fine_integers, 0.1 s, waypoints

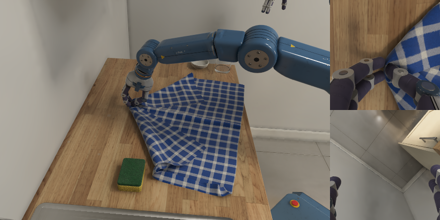R 694 -255 227, -2 7 -100, 5 100 7, 126, tips 0 -75 146, 12 74 147, -12 74 147. L 715 570 37, 37 9 -92, -67 -66 -33, 0, tips 0 9 147, 12 -8 147, -12 -6 148. Camera -14 1048 646, 60 -53 -60, -65 -76 2
69382,-25547,22743,-697,-31145,-1111,12610,0,-7494,14556,1152,7376,14669,-1151,7377,14668,71496,56961,3669,-26281,11482,-4493,0,0,903,14655,1152,-768,14730,-1152,-612,14802

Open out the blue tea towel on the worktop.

69375,-25577,22758,-699,-31143,-1107,12610,0,-7487,14559,1151,7360,14675,-1151,7360,14675,71765,57032,3129,-26263,11451,-4618,0,0,-371,14072,1152,176,14347,-1152,440,14320
